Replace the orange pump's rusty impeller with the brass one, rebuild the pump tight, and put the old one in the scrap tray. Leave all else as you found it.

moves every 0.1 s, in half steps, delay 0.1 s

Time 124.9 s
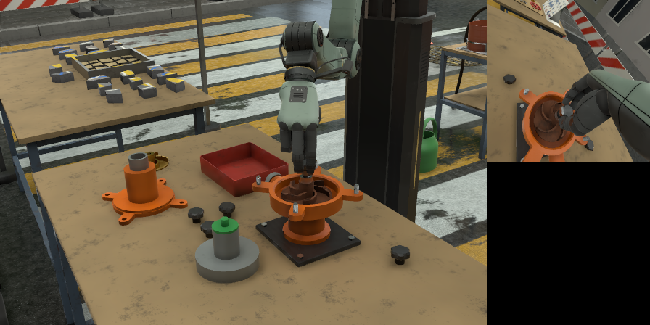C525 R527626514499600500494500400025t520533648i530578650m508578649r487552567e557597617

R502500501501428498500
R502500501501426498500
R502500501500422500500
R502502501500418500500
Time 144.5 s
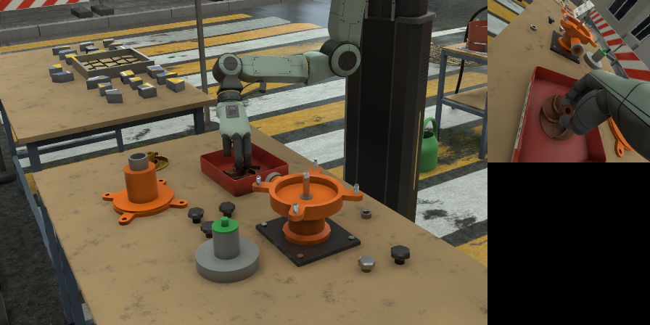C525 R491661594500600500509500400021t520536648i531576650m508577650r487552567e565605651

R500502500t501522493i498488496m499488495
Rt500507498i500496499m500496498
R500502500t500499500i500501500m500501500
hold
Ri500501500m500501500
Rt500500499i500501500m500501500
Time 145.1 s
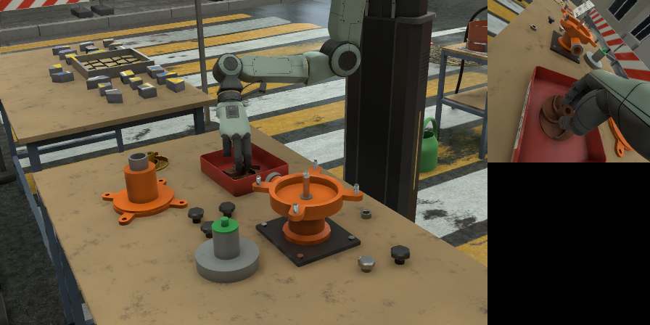C525 R491661594500600500509500400026t519533648i531578650m508578650r487552567e565605651

Rt500498500i500503500m500503500
R500496500t500494500i500508500m500507500r500498503
R500480500t500490501i500510500m500510500r500497507
R500460500i500509500m500509500r500497508
R496446503500502500500m500505500r500498507
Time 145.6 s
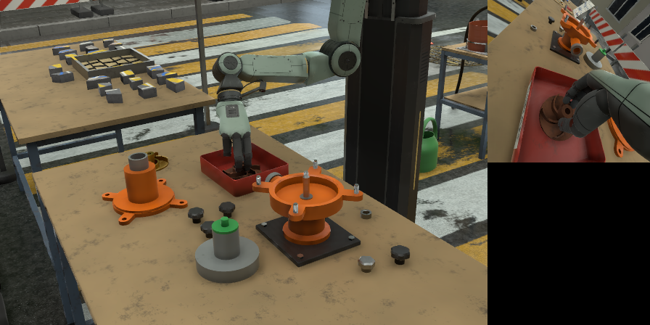C525 R491658594500600500509500400042t519526649i531586650m508587650r487549572e564605651

R487440505500506500500r500499505
R470446512500508500500r500500504
R453456519501510498500
R433468527501514498500
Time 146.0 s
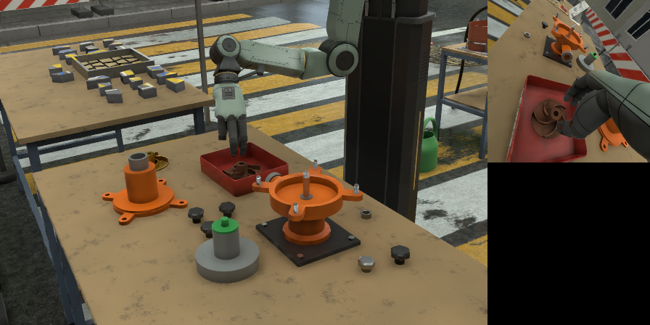C525 R486646596499600500505500400048t519523649i531590650m508590650r487548579e560605650

R415478532500516500500
R406490536500518500500
R403498539500520500500
R402502541500522500500
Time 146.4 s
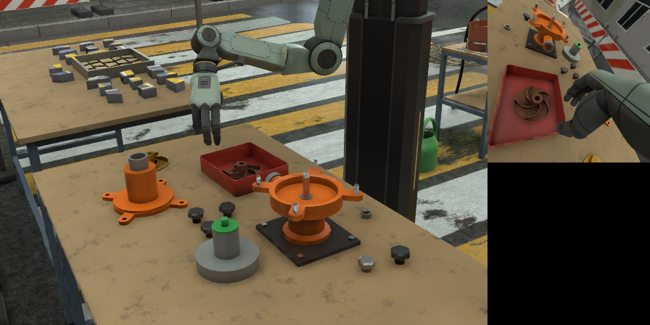C525 R467642603500600500492500400048t519522649i531590650m508590650r487548580e546601649

R402504541502522501500
R403504539501520503500
R403504539501520503500
R400506540501520503500
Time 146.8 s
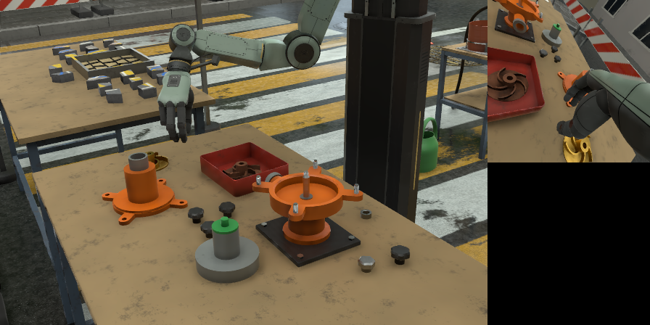C525 R449643611501600500478500402048t519522649i531590650m508590650r487548580e534597650

R404506537501518503500
R414504534501516503500
R428504529501512503500
R447502521501508503500
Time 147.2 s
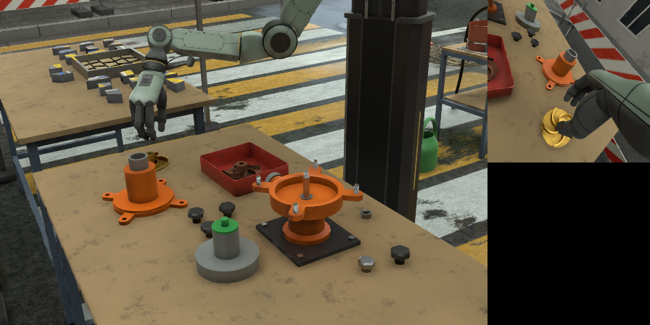C525 R426644620501600500464500407048t519522649i531590650m508590650r487548580e516587653

R465502512
R484502505501502503500
hold
R502500501
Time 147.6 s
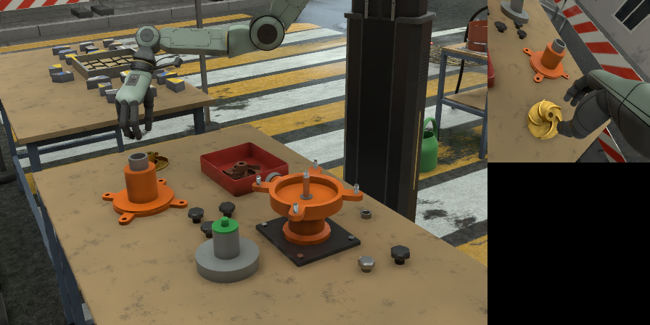C525 R419644623500600500461500408048t519522649i531590650m508590650r487548580e512584654

hold
R501502498
R505514494
R511528492
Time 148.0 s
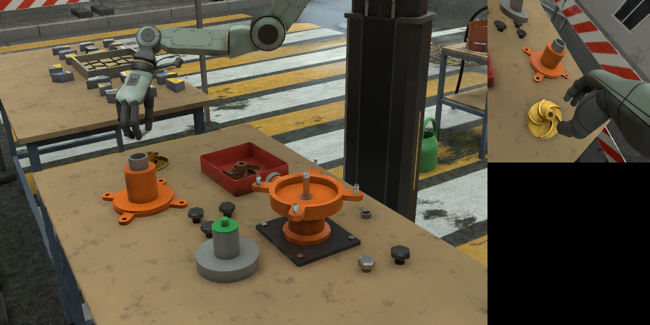C525 R419645623500600500461500408048t519522649i531590650m508590650r487548580e513585654

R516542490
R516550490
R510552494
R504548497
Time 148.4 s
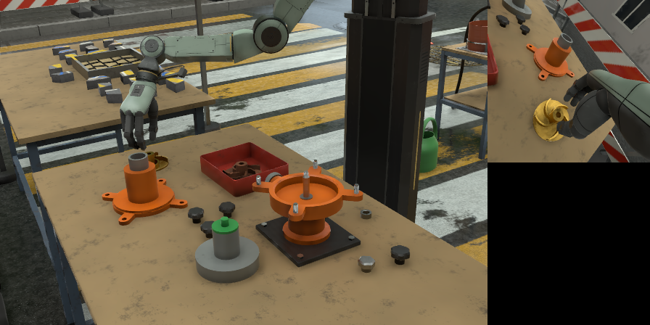C525 R423654621500600500461500408048t519522649i531590650m508590650r487548580e515586653

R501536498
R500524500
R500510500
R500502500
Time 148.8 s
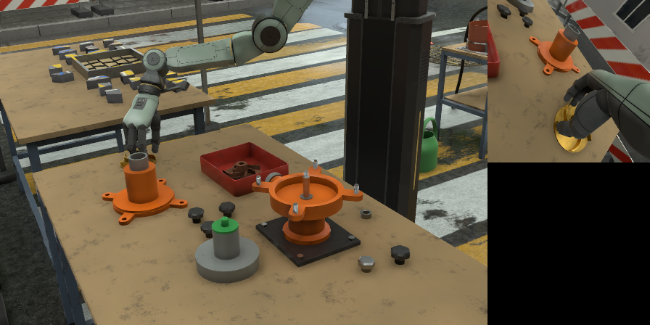C525 R423662621500600500461500408048t519522649i531590650m508590650r487548580e514585653

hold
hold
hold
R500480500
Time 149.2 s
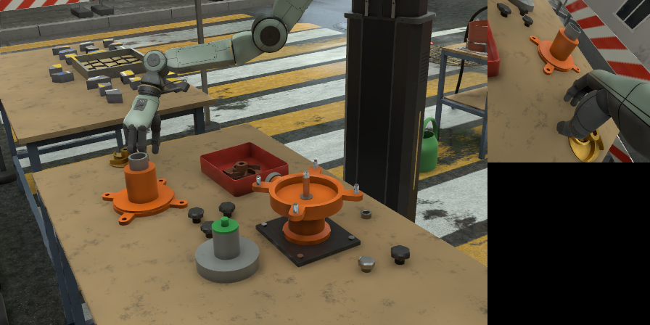C525 R423662621500600500461500408048t519522649i531590650m508590650r487548580e514586653

R499458502500502500500
R493444505500514500500
R482442509500528500500
R459456520500546500500
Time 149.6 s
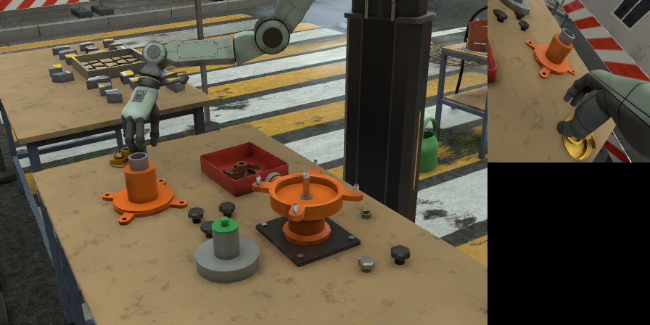C525 R421652621499600500454500411048t519522649i531590650m508590650r487548580e517588653

R438476532500560500500
R431502535498562499500
R438524532500556500500
R461544521502542501500
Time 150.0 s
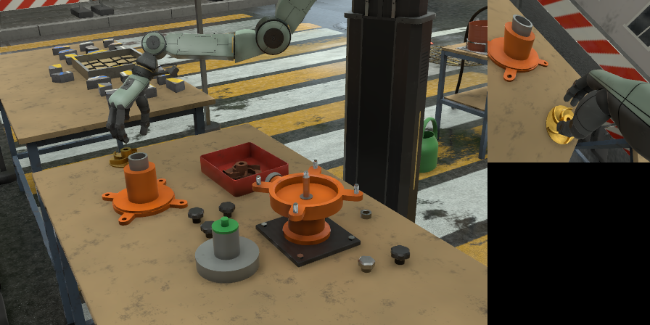C525 R409649628501600499421500438048t519522649i531590650m508590650r487548580e514586653

R485558508502526501500
R496554503501514503500
R499538502
R500522500
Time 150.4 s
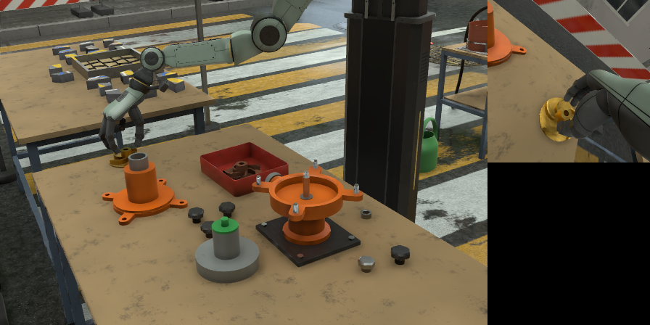C525 R405660630500600500412500453048t519522649i531590650m508590650r487548580e513585652

hold
hold
hold
R498500504
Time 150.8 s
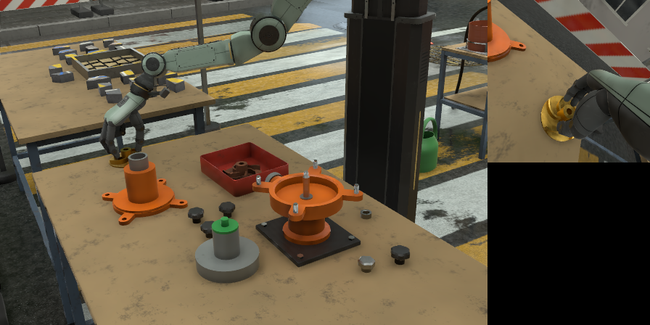C525 R405662630500600500412500453048t519522649i531590650m508590650r487548580e513585652

R495500506
hold
hold
hold
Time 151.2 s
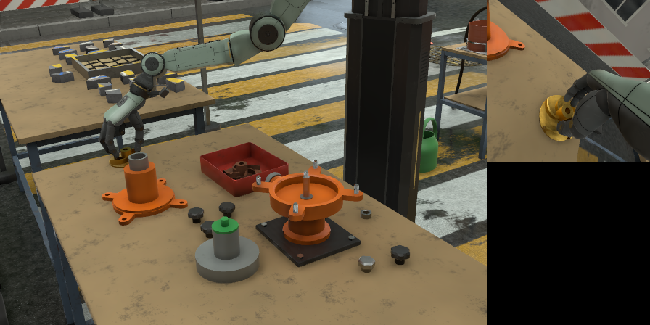C525 R404662631500600500412500453048t519522649i531590650m508590650r487548580e512584652

hold
hold
Rt500504500i500496500m500496500
Rt500508500i500493500m500493500
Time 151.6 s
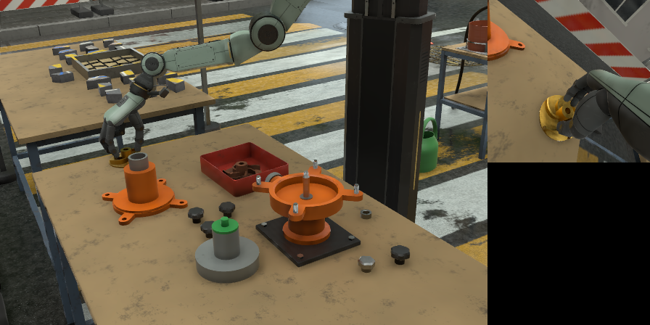C525 R404662631500600500412500453047t519523649i531589650m508589650r487548580e512584652

Rt500511500i500490500m500490500
Rt500512500i500489500m500489500
Rt500510500m500489500
Rt501506498i499497499m500497499r500500499
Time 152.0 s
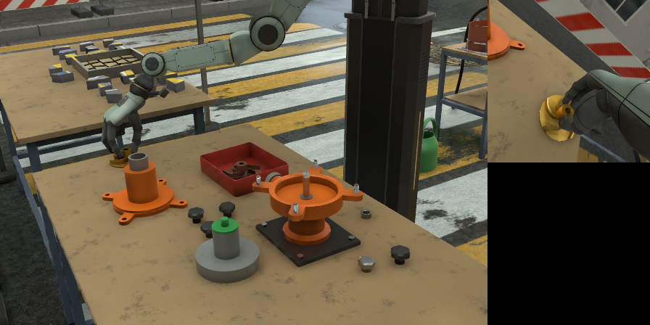C525 R404662631500600500412500453025t519534650i531578650m508578651r487548580e512584652

Rt502517494i498493497m500494496r500500497
Rt503528489i498488495m500489493r500500496
R498488499t503529489i498487495m499488494
R501468498t503529490i498485496m499486495r500500497
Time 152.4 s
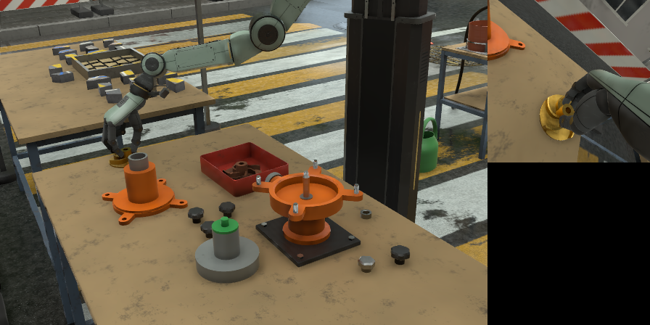C525 R404662631500600500412500453022t520537648i531578649m508578649r487549576e512584652

R503448495500498500500r500500497
R513432486r500500497
R525430477500498500500r500501497
R540440464500496500500i498485495r500501497
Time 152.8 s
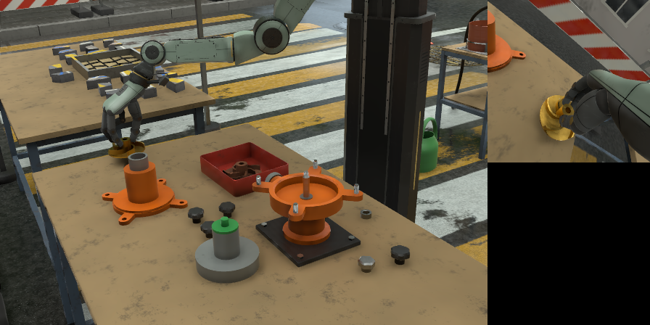C525 R406651629500600500412500452022t520537648i531577650m507577650r487549573e515587652

R552450450500494500500
R563456440500494500500t502528490r500501497
R571462432500494500500
R576468428501494498500
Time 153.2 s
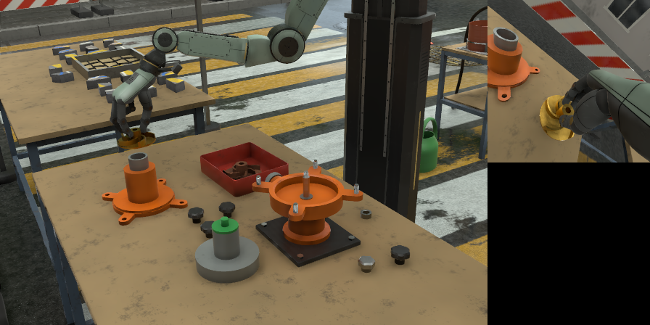C525 R420640615499600500414499448021t519537648i531577650m507577650r487550569e529594647

R576474426499494497500m500486494r500502498
R576476426498492499500
R578476427498492499500
R577476429501492498500
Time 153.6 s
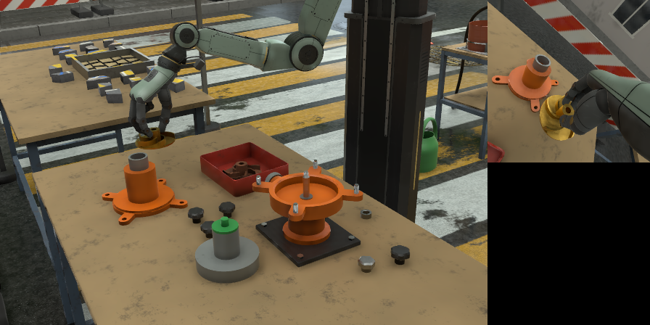C525 R435636601499600500417499445021t519537648i531577650m508577650r487552567e537598645

R576476428501492498500
R576476426498492499500
R576476426498492499500
R576476428498492499500
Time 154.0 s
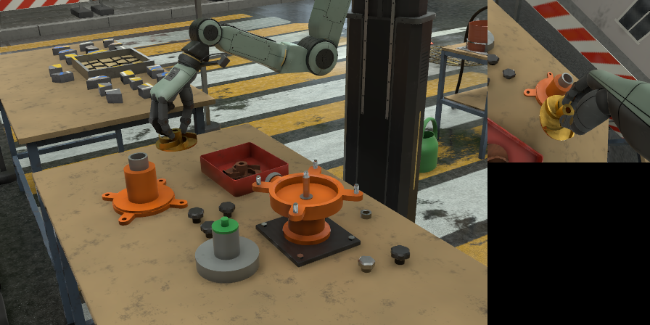C525 R454631583499600500420500440021t519537648i531577650m508577650r487552567e548602641

R576476428498492499500
R576476428501490498500
R577476429501490498500
R576476428498492499500
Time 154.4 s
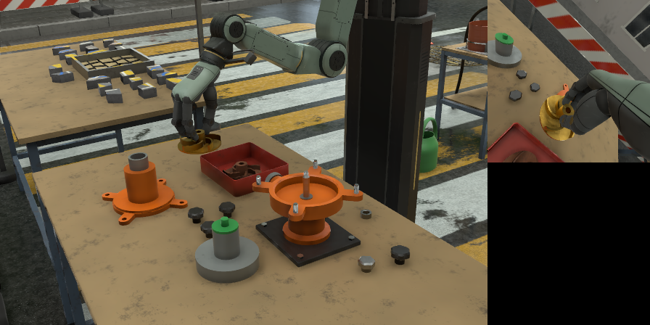C525 R470626567500600501425500434021t519537648i531577650m508577650r487552567e554602638

R575476430498492499500
R576474428498492499500
R576476428498492499500
R575476430500492500500
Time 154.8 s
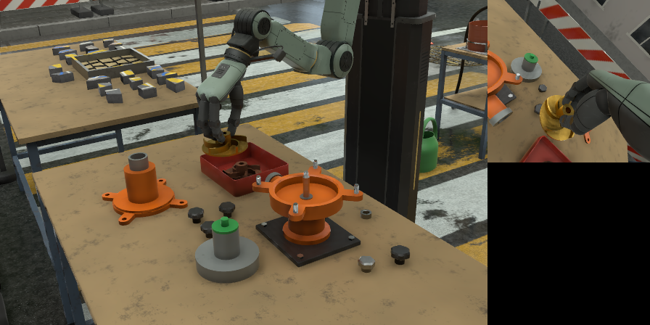C525 R487622551499600500428500430021t519537648i531577650m508577650r487552567e557602634

R575474430500492500500
R577476429499494497500
R577476429499494497500
R575476430498494499500
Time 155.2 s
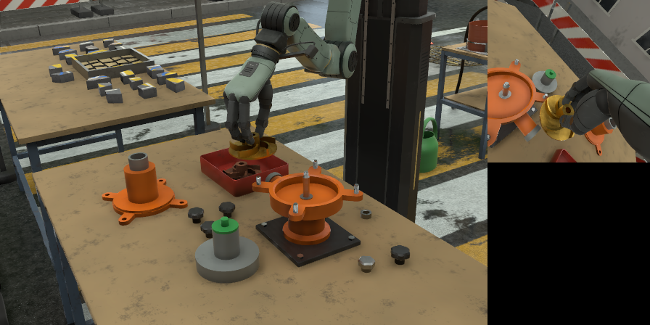C525 R504618536500600501432500427021t519537648i531577650m508577650r487552567e559601626

R575478430498492499500
R576482428
R570490434500494500500
R561498443
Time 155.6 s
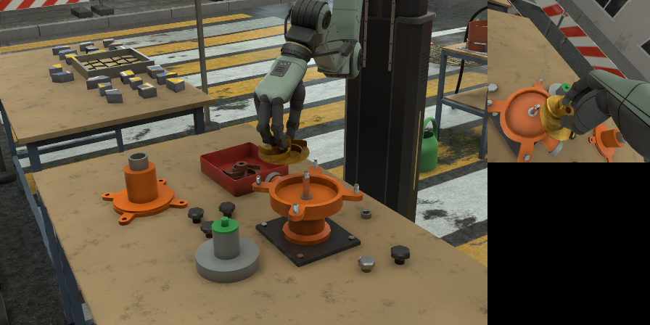C525 R520615520500600501435500424021t519537648i531577650m508577650r487552567e562598617

R544508459498496499500
R527518477
R512516490
hold
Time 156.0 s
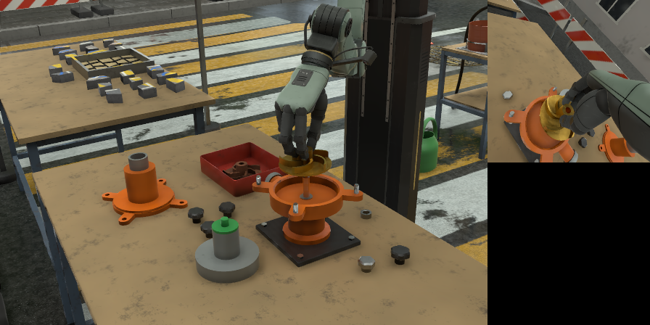C525 R527619513500600500437500423021t519537648i531577650m508577650r487552567e564597615

hold
R499496502
hold
R499504502
R498518504
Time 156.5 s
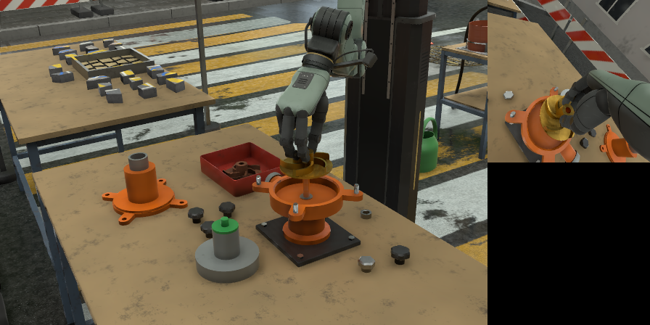C525 R527619513500600500437500423021t519537648i531577650m508577650r487552567e564598615

R498532504
R499538502
R500540500
R501542503t504527491i498485495
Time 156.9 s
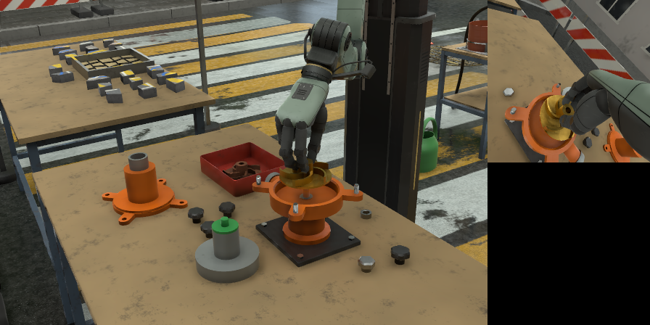C525 R527626514500600500437500423021t519536648i531577650m508577650r487552567e565599617

R500540500
R498532499
R498518499
R499506502t504529490i497486495
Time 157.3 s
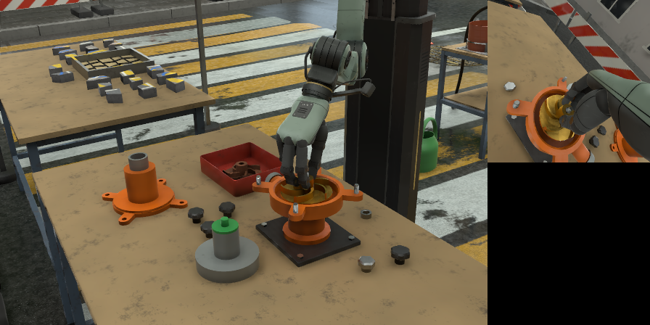C525 R527636514500600500437500422021t519535648i532576649m508576649r487552567e565600620

hold
R500496500
hold
R500500500t502515496i499493498m500493498
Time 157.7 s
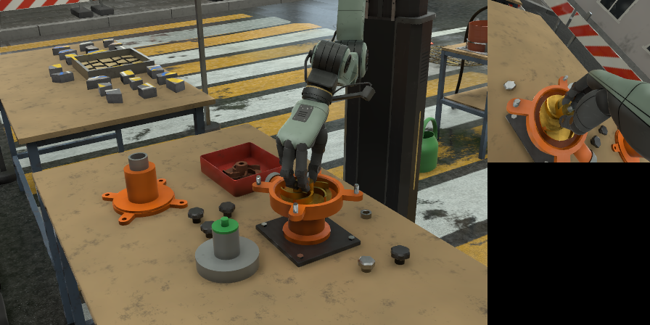C525 R527636514500600500437500423022t520535648i531576649m508576649r487552567e566600620

R500502500t499500500i501500500m500499500
Rt500499500i500501500m500501500
hold
Rt500500499i499501500m500501500
Ri500501500m500501500
Rt500496500i500505500m500505500r500500501
Rt500491500i500510500m500510500r500498505
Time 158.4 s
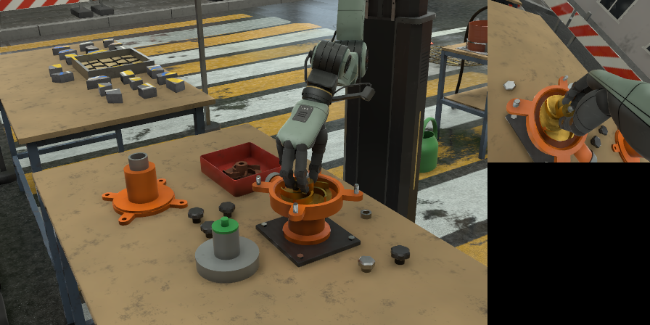C525 R527636514500600500437500423027t519533648i531579650m508579650r487552567e566600620

Rt500489500i500511500m500512500r500496508
R499496502t500499500i500501500m500501500r500497508
R499480502t500501500i500498500m500499500r500499507
R500462500r500500505
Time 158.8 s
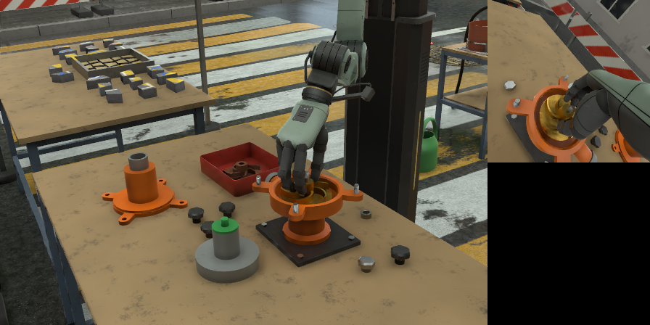C525 R527636514500600500437500423045t519524648i531588650m508589650r487549574e566600620

R504448502
R511440505
R524448514500502500500
R537464525502504501500
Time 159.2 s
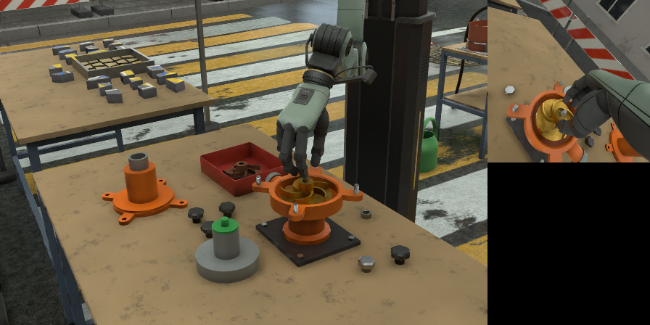C525 R528624515500600499437499423040t519526648i531585650m508586650r487549579e566599619

R552484535503504499500
R565502541501504498500
R573522547500504500500
R576532549500506500500
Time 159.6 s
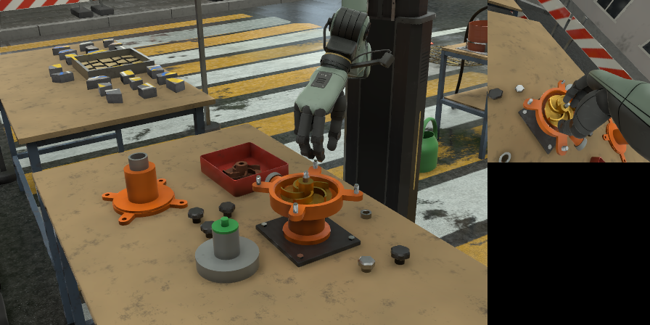C525 R541622523500600499434499425040t519526648i531585650m508586650r487549579e571602627

R570542543503506499500
R561552539503506499500
R549564531501504498500
R540572524501504498500
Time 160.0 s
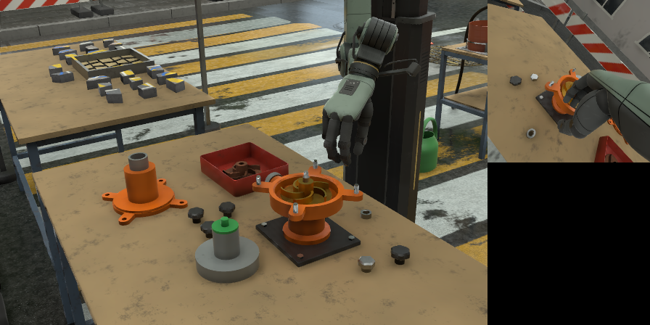C525 R556632532499600500431500428040t519526648i531585650m508586650r487549579e575605639

R527574518501504498500
R517570511
R508556506500502500500
R503538504
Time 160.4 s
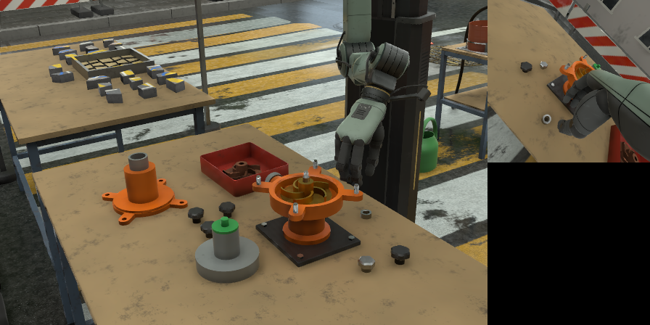C525 R561648535500600500429500430040t519526648i531585650m508586650r487549579e576606644

R502520501
hold
hold
hold
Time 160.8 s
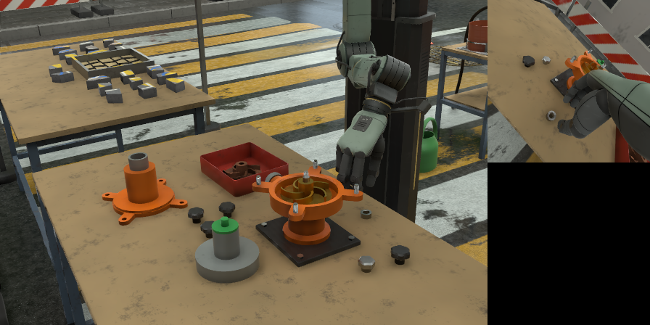C525 R561652535500600500429500430040t519526648i531585650m508586650r487549579e576606645

R504516495
R510536489
R511554487
R509560491
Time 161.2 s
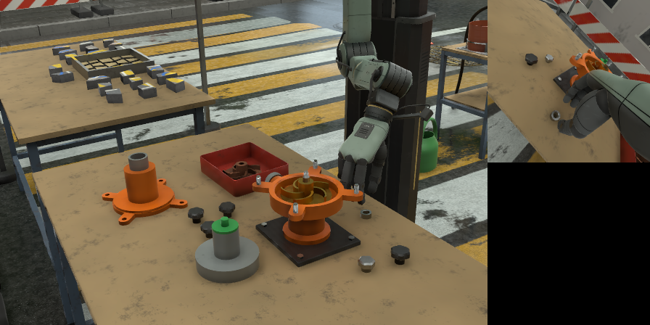C525 R563659534500600501429500430040t519526648i531585650m508586650r487549579e576605644

R504550495
R501534498
R500518500
hold
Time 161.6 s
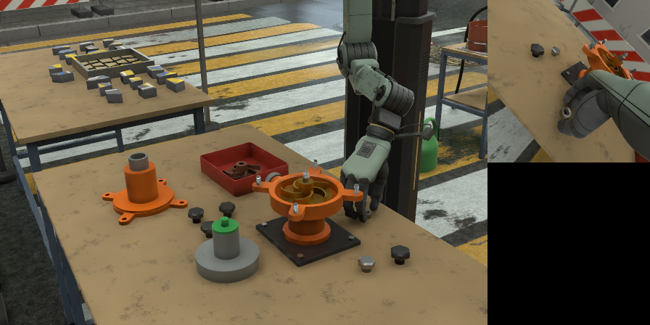C525 R563667533500600500429500430040t519526648i531585650m508586650r487549579e576605643

hold
Rt501506499i499497499m500497499r500500499
Rt501511498i499494499m500495499r500500496
Rt502515497i499493499m500493498
Rt501512498i500494499m500494499r500500496
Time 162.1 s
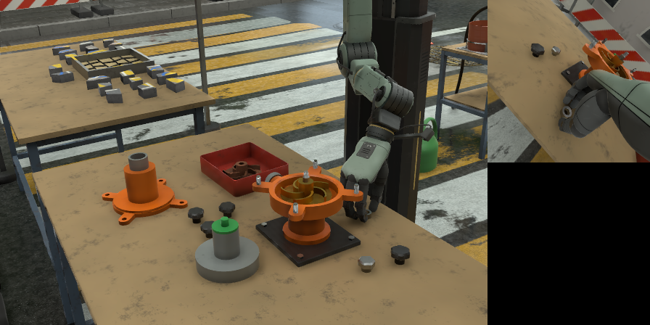C525 R563667533500600500429500430030t520533647i530581649m508582649r487549577e576605643

Rt500508498i500495499m500495499r500500497
Ri500496500m500496500r500500497
R500488500t500505499i499495499r500501497
R500470500m500496499r500501497
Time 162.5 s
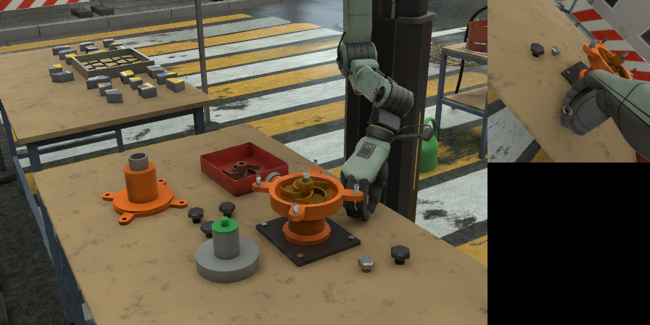C525 R563666533500600500429500430018t520540646i530577649m508577648r487549572e576605643

R498444499500498500500t501507499i499495499m500496499r500501497
R495420497500496500500m500496499r500501497
R487408494500494500500t501508498
R481406489500492500500t501509498i500494499m500496499r500501498
